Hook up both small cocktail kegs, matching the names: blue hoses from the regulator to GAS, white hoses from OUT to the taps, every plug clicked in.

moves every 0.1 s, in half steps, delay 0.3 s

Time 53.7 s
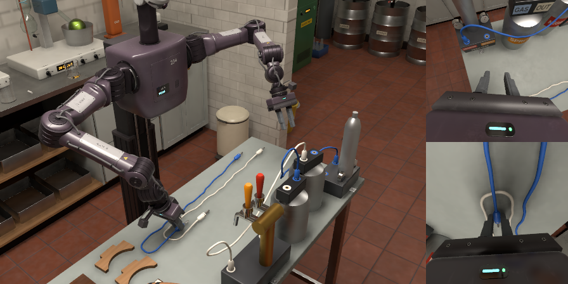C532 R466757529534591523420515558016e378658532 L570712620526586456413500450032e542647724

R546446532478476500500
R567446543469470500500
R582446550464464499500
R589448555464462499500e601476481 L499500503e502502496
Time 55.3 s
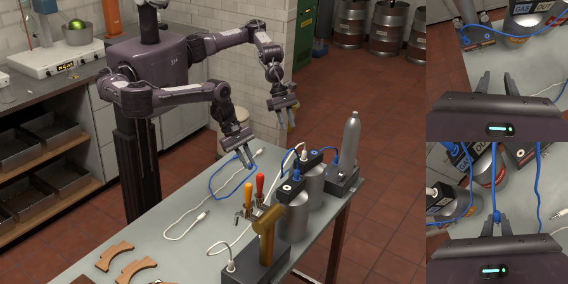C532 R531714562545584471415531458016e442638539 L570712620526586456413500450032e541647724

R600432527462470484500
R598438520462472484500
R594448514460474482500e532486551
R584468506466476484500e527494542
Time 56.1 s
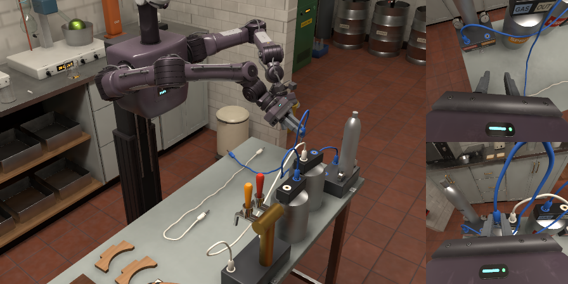C532 R575688573575550456446506416016e463628564 L570712620526586456413500450032e542647724

R502510496499498498500
R496506498
R496502498
hold
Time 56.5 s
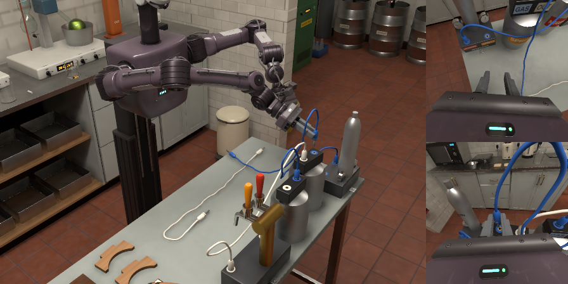C532 R584691571579543456452500412016e467631567 L570712620526586456413500450032e542647724

hold
hold
hold
hold
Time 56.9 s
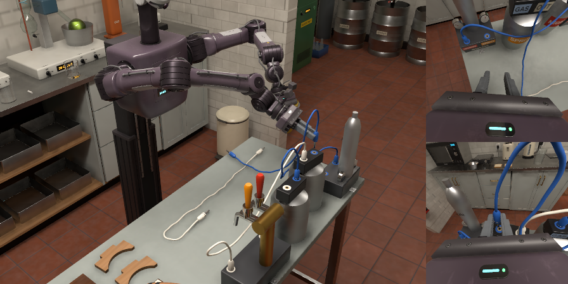C532 R584692571580542457452500412016e467631567 L570712620526586456413500450032e541647724

hold
R493498497
hold
hold
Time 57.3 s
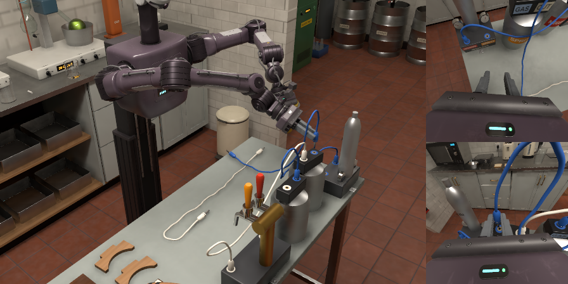C532 R584692571579543457452500412016e467631567 L570712620526586456413500450032e541647724

hold
R496504498
R494512494
R494516494
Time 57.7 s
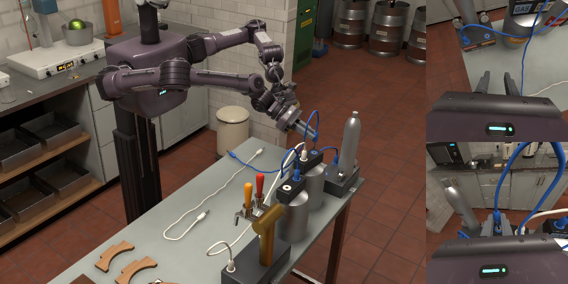C532 R584692570579543457452500412016e467631566 L570712620526586456413500450032e541647724

R496516498
R496518500
R497524502
R496538500
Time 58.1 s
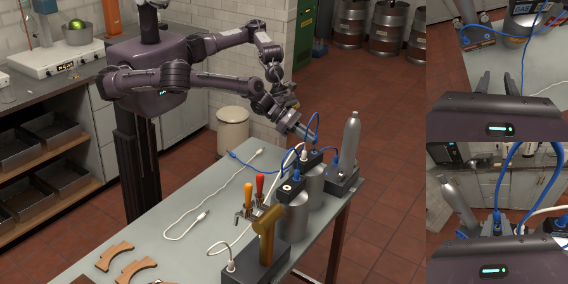C532 R584695569579543457452500412016e467632566 L570712620526586456413500450032e541647724

R496556500
R497574499
R499592498
R500592500
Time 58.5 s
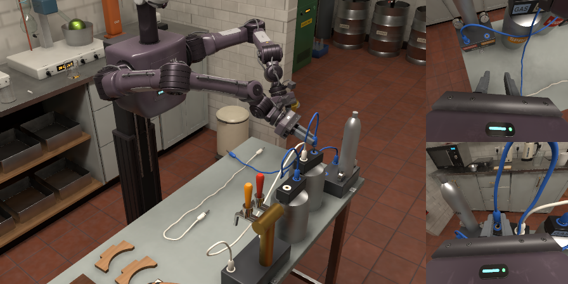C532 R583696570581538455452501412016e467634566 L569711620526586456413501450032e542647724

R501548494
hold
hold
R497522495
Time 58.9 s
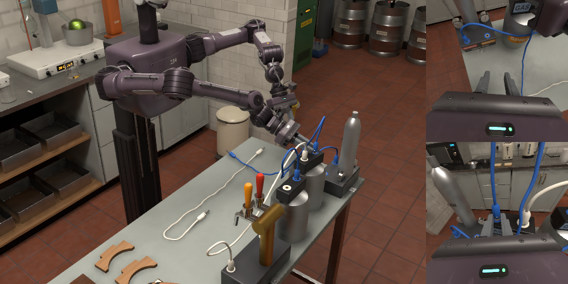C532 R584706570581538456452501412016e469639567 L570712620526586456413500450032e542647723

R497510495
R497498495
R497488495e502488506
R497486495
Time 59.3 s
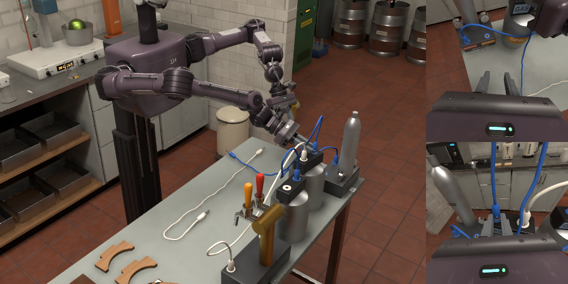C532 R584706570581539456452500412015e469639566 L570712620526586456413500450032e542647723

hold
hold
hold
R496496500500500500500
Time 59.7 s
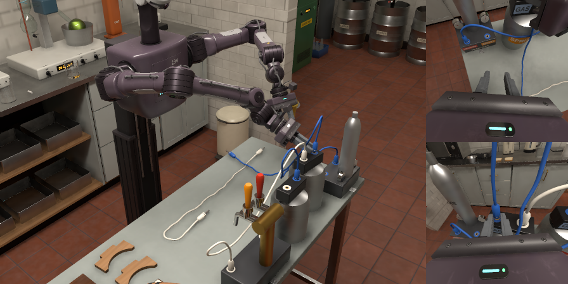C532 R583706570579544458453500412015e469637566 L570712620526586456413500450032e542647724

hold
hold
hold
R496498500
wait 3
R496498500500500500511
hold
hold
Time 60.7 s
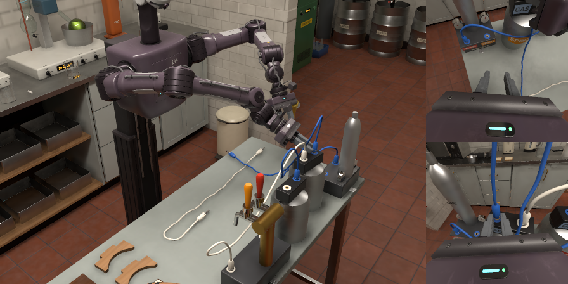C532 R583706570579544458453500412015e469637566 L570712620526586456413500450032e542647724

hold
hold
R501490497
R509478492499502498500
R512474490498502497500
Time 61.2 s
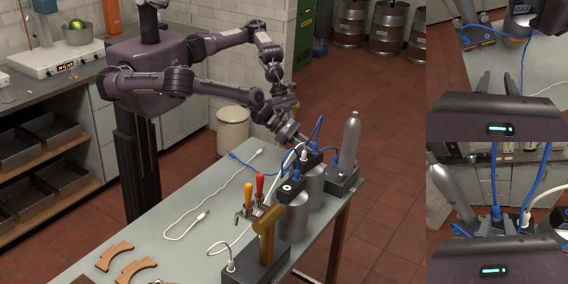C532 R583706570579544458453500412026e469637566 L570712620526586456413500450032e541647724

R510480494
R505488497
hold
hold
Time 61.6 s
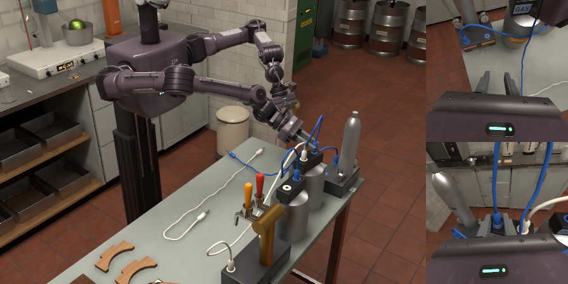C532 R586702569579543457452500412026e469637567 L570712620526586456413500450032e541647724

R494496499500500500474
hold
R497498499
hold
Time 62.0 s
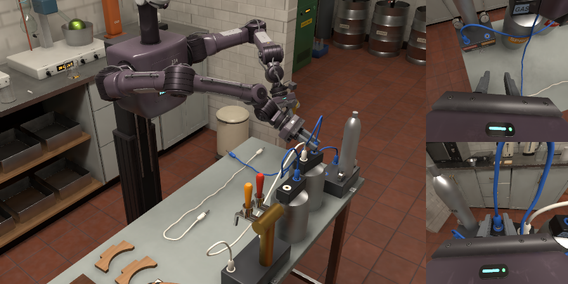C532 R587701569579543457452500412026e469637568 L570712620526586456413500450032e541647724

hold
hold
hold
R496506500
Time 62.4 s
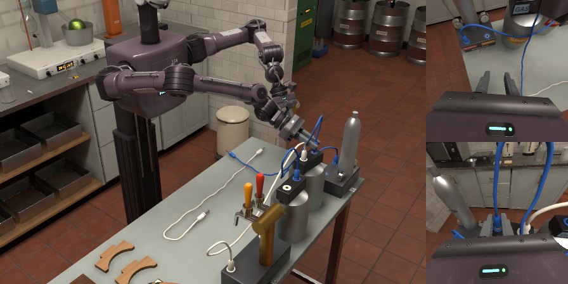C532 R587701569579543456452500412016e469636568 L570712620526586456413500450032e542647724

R496516500
R496532500
R497550499
R499560498
R499556498
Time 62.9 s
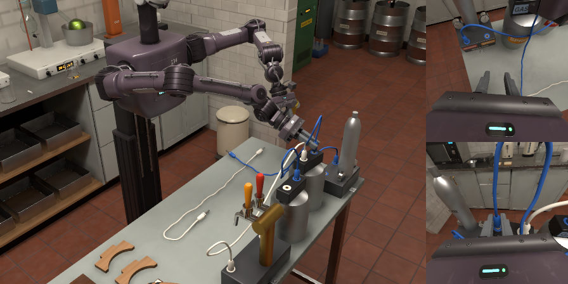C532 R587701569580541456452500412016e469637568 L569711620526586456413501450032e542647724

R497558499
hold
R497550499
R497538499
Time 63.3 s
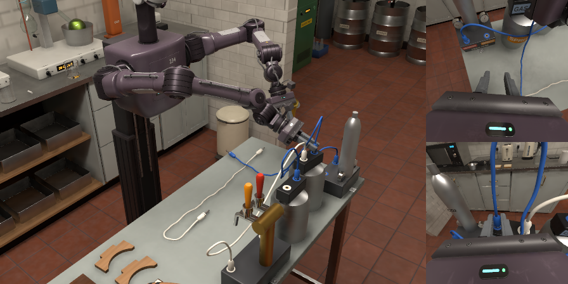C532 R587703569581538455452500413016e470639568 L569711621526586456413501450032e542647724

R497524499
R497506499
R497500499
R496498500
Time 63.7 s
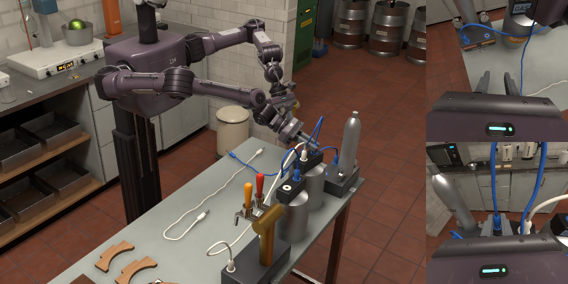C532 R587703569581538455452500413016e470639568 L569712620526586456413500450032e542647723

hold
hold
R496498500501500502517 L494496502
L486492504501500509500
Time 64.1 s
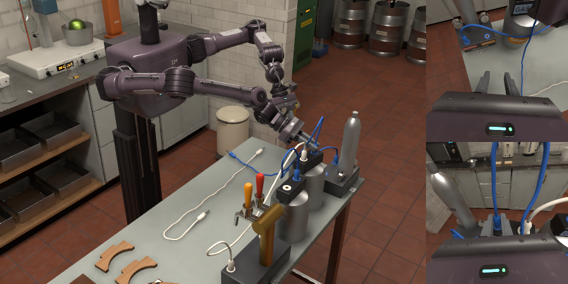C532 R587703569580542457452500412016e469638567 L570712620526586456413500450032e542647724

L475488509503502519500
L453500516506504527500
L432518524509504532500
L414536533513504532500
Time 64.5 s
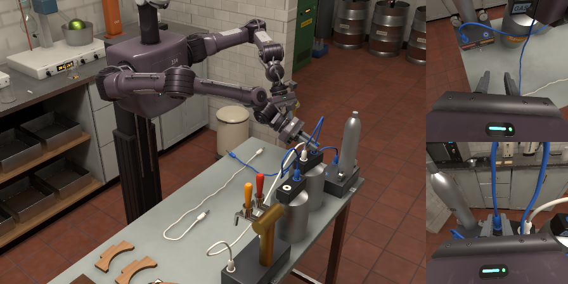C532 R587703569580542457452500412024e469638567 L568711621521587456413496450032e541647724

L405548537517504530500
L403556538520504528500
R493498500 L405560537521506525500e508508483
R481496507 L409564536526504522500e515504471
